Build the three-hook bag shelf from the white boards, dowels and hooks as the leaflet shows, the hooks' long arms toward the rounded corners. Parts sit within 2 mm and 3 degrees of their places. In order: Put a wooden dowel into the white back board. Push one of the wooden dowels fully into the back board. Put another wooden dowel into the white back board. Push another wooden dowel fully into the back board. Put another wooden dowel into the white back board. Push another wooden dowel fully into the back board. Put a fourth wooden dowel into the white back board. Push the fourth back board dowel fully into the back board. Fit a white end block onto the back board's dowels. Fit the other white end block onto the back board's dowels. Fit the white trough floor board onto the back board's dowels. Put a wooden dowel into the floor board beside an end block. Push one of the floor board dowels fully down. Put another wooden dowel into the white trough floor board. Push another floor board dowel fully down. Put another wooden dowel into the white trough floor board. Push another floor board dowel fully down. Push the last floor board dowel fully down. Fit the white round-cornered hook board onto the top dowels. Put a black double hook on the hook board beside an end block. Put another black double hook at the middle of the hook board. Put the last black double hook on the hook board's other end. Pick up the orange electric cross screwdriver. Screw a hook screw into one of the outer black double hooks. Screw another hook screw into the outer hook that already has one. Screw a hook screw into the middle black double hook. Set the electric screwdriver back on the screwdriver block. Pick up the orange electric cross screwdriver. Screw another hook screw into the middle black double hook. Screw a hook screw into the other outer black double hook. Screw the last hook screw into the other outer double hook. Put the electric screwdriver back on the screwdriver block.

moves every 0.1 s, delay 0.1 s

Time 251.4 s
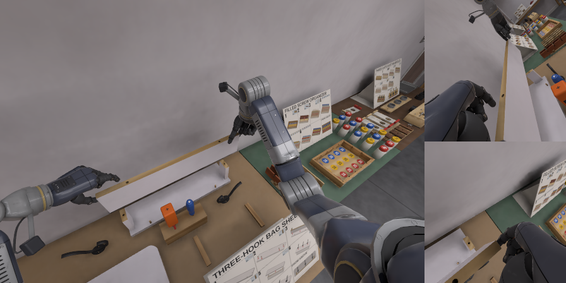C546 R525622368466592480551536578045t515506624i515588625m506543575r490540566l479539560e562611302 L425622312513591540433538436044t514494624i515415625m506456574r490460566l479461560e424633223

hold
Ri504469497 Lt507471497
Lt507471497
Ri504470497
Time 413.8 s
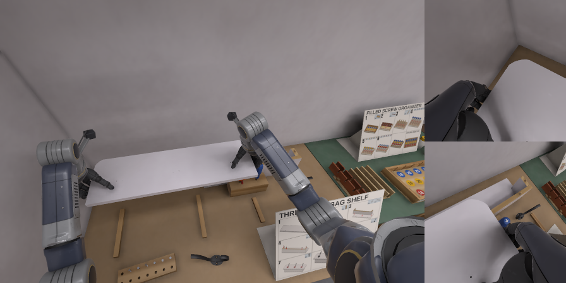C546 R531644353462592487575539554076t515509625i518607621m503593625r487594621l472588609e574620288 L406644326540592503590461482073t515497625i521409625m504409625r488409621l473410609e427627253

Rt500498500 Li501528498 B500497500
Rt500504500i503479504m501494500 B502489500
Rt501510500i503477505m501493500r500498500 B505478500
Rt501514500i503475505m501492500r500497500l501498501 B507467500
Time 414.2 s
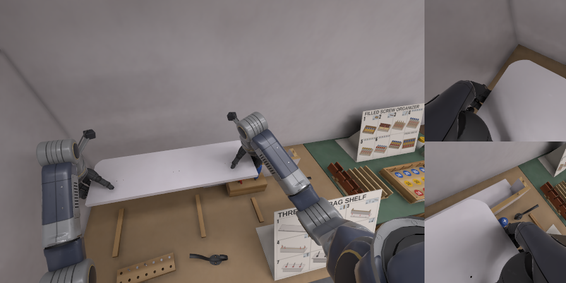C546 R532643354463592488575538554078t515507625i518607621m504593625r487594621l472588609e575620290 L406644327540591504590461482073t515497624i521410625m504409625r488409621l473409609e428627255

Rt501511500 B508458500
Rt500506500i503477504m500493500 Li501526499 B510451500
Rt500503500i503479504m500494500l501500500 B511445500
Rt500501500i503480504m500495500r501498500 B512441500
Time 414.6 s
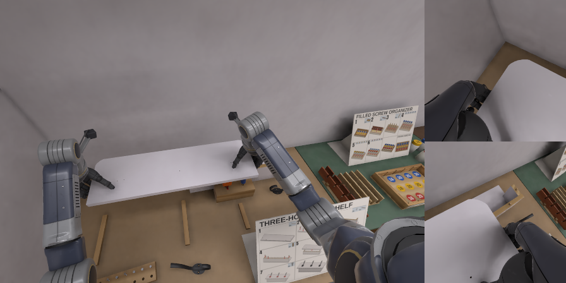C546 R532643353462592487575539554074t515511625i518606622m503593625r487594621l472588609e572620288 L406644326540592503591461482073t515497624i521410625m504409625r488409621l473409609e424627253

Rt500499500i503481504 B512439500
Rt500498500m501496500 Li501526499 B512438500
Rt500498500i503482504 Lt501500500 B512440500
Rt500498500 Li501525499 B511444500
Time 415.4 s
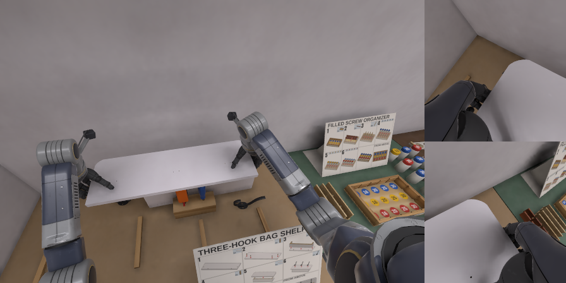C546 R531644353462592487575539554077t515508625i518607621m504593625r487594621l473589609e570620287 L405643326539592503591462482073t515497624i521410625m504409625r488409621l473409609e423627253

Rt500506500 Li501525500 B502487500
Rt500503500i503479504
Rt500501500i503480504m500495500 Li501525500
Rt501500500i503481504
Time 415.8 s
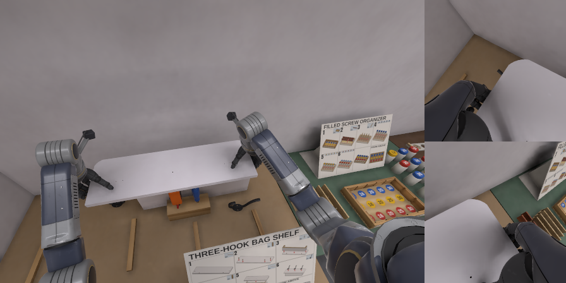C546 R530643353462592487575539554075t515509625i518606621m504593625r487594621l473589609e573620289 L405643326540592503591462482073t515497624i521408625m504409625r488409621l473409609e426627254

Rt500499500
Ri503482504m501496500 Li501527499
Rt500499500
hold
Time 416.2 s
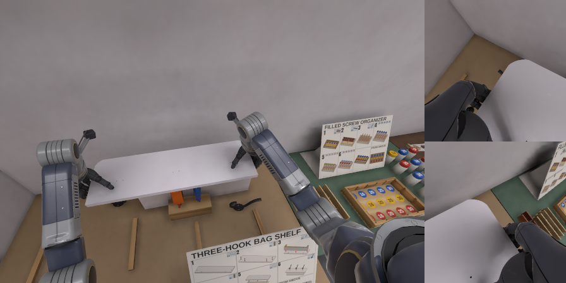C546 R531643353462592487575538554077t515508625i518606621m503593625r487593621l473589609e574620289 L406644326540592503590461482073t515497624i521408625m504409625r488409621l473409609e427627254

Rt500501500i503481504
Rm500495500
Rt500502500
R492498500 L512499505i501527499
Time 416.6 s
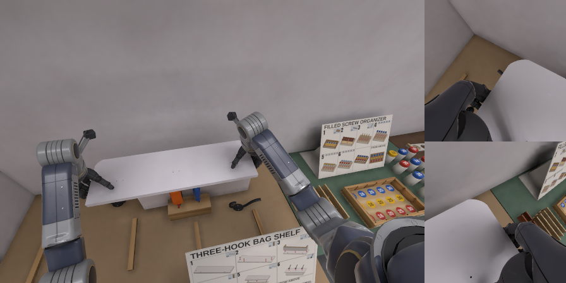C546 R531643353462592487575538554077t515508625i518606621m503593625r487594621l473589609e574620289 L406644326540592503590461482073t515497624i521409625m504409625r488409621l473409609e427627254

R497498510 L518499514
R502499519t500501500 L523498523
R505499525 L526498530i502527499
R506498527t501500500 L527498532
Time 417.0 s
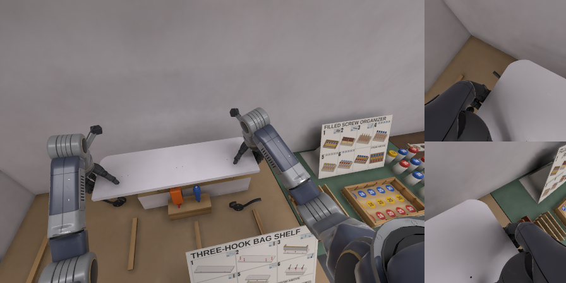C546 R535644360462592487575538554077t515508625i518606621m503593625r487593621l473589609e574618292 L409644333540592503590461482073t515497624i520409625m504409625r488409621l473409609e427625258

R507498527501496501500m501496500 L527498532
R505502526i503482504 L526501530
R503509523 L524508527501503500500
R500517517t499500500 L521517521
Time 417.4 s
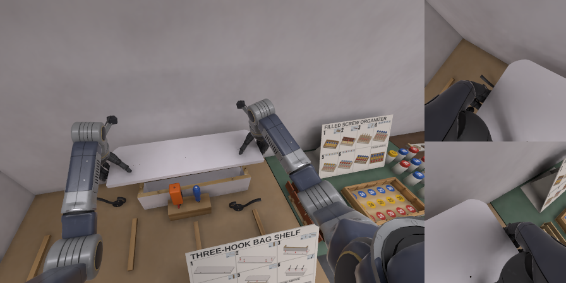C546 R541645373462592486575539554077t516508625i518606621m504593625r487593621l473589609e575613297 L416645345540592502590461482073t515497624i521409625m504409625r488409621l473409609e428620266

R496525509 L517526513
R492531503501497500500e495503499 L514531507
R490533499 L512532503
R489531497 L511531501
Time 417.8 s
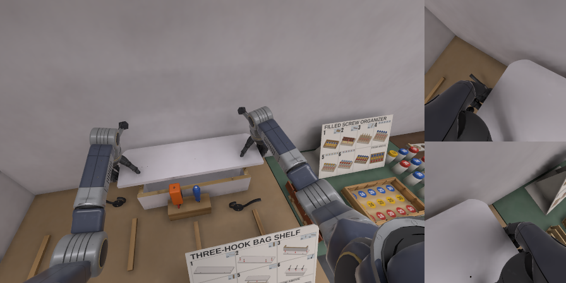C546 R544658377463592486575539554077t515508625i518606621m504593625r487593621l473589609e574612297 L418658350540592502591461482073t515497624i521409625m504409625r488409621l473409609e430620268

R489531497 L510531500
R489527497501496501500i503481504 L510527501501503499500t499499500
R489521497 L510520502
R489513497 L511513502
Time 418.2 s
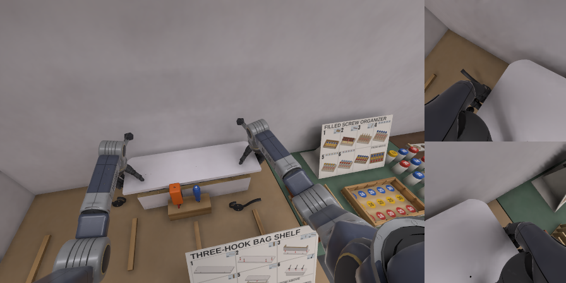C546 R544671378463592485574539554077t515507625i518606621m504593625r487593621l473589609e572615296 L418671350540592502590461483073t515497624i521409625m504409625r488409621l473409609e432622266

R489504497t500501500 L511505501
hold
hold
R488500498500497501500 L510500502500504499500i501526498
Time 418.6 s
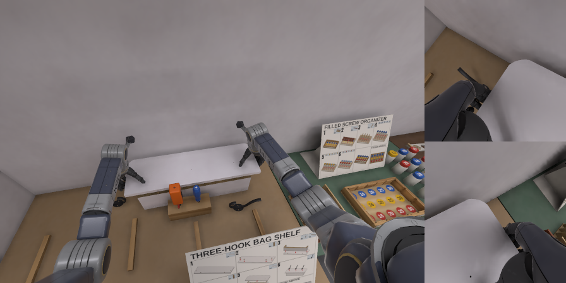C546 R544673377463592485575539554077t515507625i518606621m504593625r487593621l473589609e571616295 L418674350540592502590461483073t515497624i521409625m504409625r488409621l473409609e432622265

R488503499499497500500 L509503503499504499500
R488504500498497500500 L509504504499503499500i501525499
R488503500498497501500 L510504504499503499500
R488501499 L510501503499503499500
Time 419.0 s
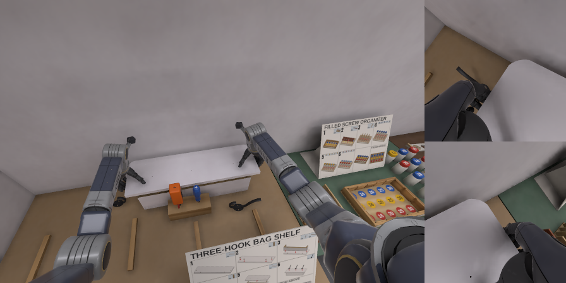C546 R544676378463591482575540553077t515507625i518606621m504593625r487593621l473589609e570615297 L418676351541591499590460484073t515498624i521411625m504409625r488409621l473409609e432621267

Li501523499
R489497497501497501500t500500501i503482504 L511496501t500498501i501523500
Rt500499500
Rt500501500
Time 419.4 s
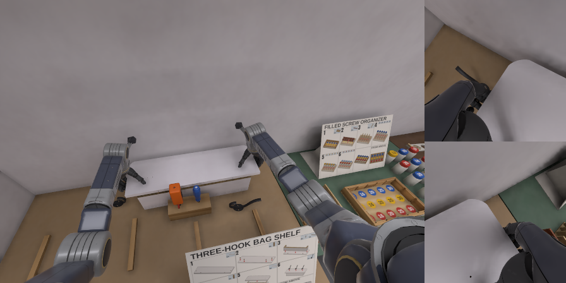C546 R544676378464591481575541552078t515507625i518606621m504593625r487593621l473589609e569614298 L418677351541591497590459484073t515497625i521410625m504409625r488409621l473409609e432620268

R489498498t500506499i503479504m500494500 L510499502
R489500498t501513500i503476505m500492500r500497500l500499500 L510501503
R489501498t500511500m501493500 L510502502
R489502498t500504500i503479504m501494500r500498500 L510503502
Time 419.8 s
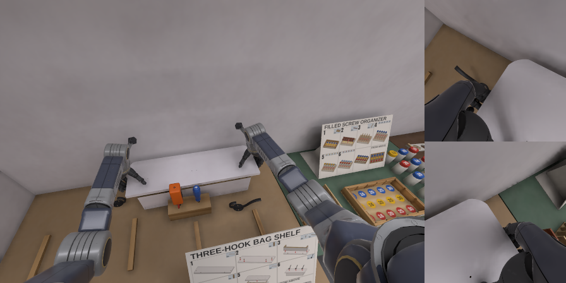C546 R544677378463591481575541552073t515511625i518606622m503592625r487593621l473588609e569614298 L418678351541591497590459484073t515496625i521409625m504409625r488409621l473409609e432620268

R488503498501497500500t500499500i503481504m501496500 L510503502t500499499
R488504497t500497500i503482504 L510503502
R488505497t500496500i503483504m500497500 L510505502t501499499
R488507497t500496500 L510506502
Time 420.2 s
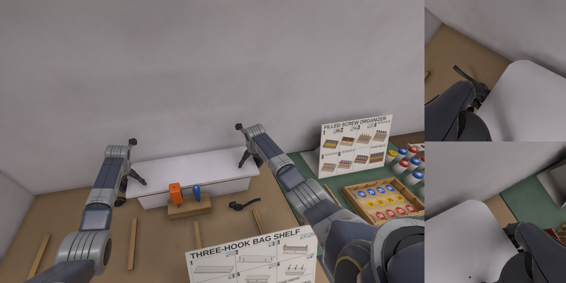C546 R544679379463591481575541552075t515509625i518606622m504592625r487592621l473588609e568614299 L418680352541591498590459484073t515498624i521409625m504409625r488409621l473409609e432620269

Rt500497500i503484504 Li502524499
Rt500500501i503483504 Li502523499
Rt500505500i503481504m501496500r500498500l500499500 Lt501497500
Rt500509500i503479504 L511504502t501496501
R489504497t501517500i503476504m501494500r500497500 L511504501i502521499
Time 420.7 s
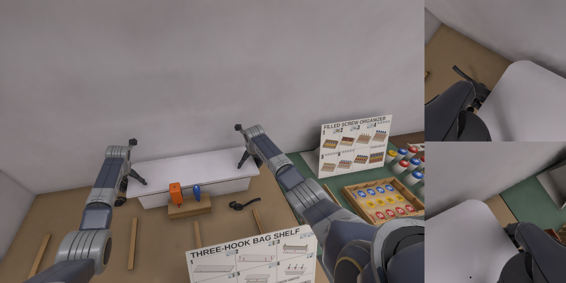C546 R544679380464592482575540552079t515504625i518606622m503592625r487591621l473588609e567614300 L418680353541591498590459484074t515499624i521411625m504409625r488409621l473409609e432619270

R494503498502497501500t501520499i503474504m501493500r500496500 L508503500502503500500t501495501i502520500
R499503498503497501500t501516500i503476504m500494500 L505502499503503500500
R504502498504497501500t500513500i503479504m500496500 L502501498504503501500t500494501i502518500
R507502498505498500500t499509500i502483503m500499500r500498500 L500501497505503502500t499492501
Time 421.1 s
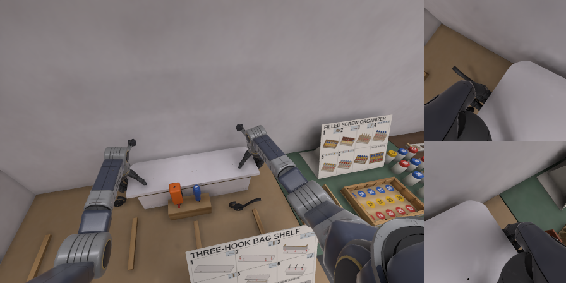C546 R545679380463591483574540554074t517505625i519600623m504587625r487588621l473587609e569614298 L417680352541591500590460482074t516501624i521414626m504409625r488409621l473409609e432620269

R509501498506498499500t499506500i501488502m500502500 L498499496505502502500i502514500
R511500497505498498500t498504500i501492501e510504491 L497498495504502503500t497488501i501511500
R509499497505498495500t498503500i501496500m500502500r500499500 L498497496503503506500t496486501i500508500
R505498497506497492500i501497500m500499500 L500495497502504510500t495485501i500506500
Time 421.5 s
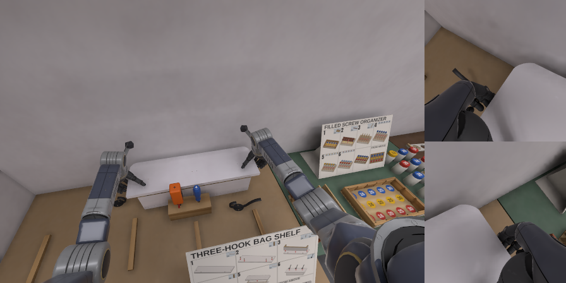C546 R549679379463592488574536557071t517503625i521589626m504588625r487587621l473587609e573617294 L416680350539592504590462479074t518503624i523419626m504409625r488409621l473409609e432624264

R500497497506496489500m500499500 L503494499501505513500t494485500i500504499
R498496497506495487500 L505494499501506515500t494484500i500503499
R496496497506494486500t497503500i500499500 L507495500502506517500i499504499e502503495
R495497496507494486500t497502500 L508497499501506517500t495487500i499504499
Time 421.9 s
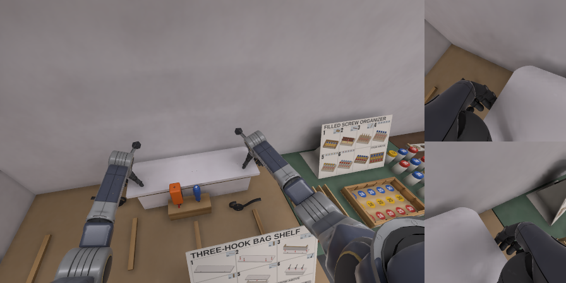C546 R550677380479598495574519564070t518503624i521589625m504587625r487586621l473587609e573619292 L415677351523597504594479473071t516497624i523414626m504409625r488409621l473409609e433625262

R493497496508494487500 L508498499501506516500i499504500
R493498495508494487500 L509499498502507515500i500505500
R492498495508493488500 L510500498503507515500t496491500i501505500
R493500495507494489500t497499500i500501500m500503500r500505500l500505499 L508501498502506514500t497495500i501504500
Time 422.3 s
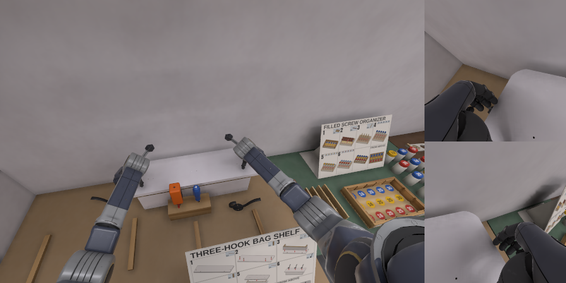C546 R548674379497600505571498571067t518506624i521588625m504587625r487586621l473587609e572620290 L417675351501600505594500465064t514490624i521413625m504409625r488409621l473409608e434627260

R495505496504496492500t497496500i500502500l500503500 L504506498501504509500t498499500i500496500
R497510497t496494500 L501511498500502504500t499503501i499494500
R499514498i500501500l500502500 L500515497t500505501
R500518498500500498500t496492499 L499519497499500502500t500507501i500497500
